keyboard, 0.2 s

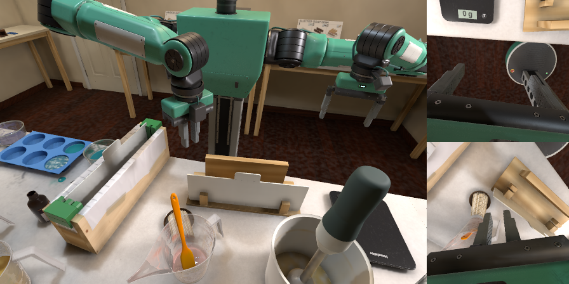R -51 339 443, -1 100 1, 75 0 66, 20. L 390 330 551, 0 100 0, -95 0 32, 110. Base. Camera 582, 1 61 79, 100 -2 0

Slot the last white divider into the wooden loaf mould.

R> d55 f11 s8 q15
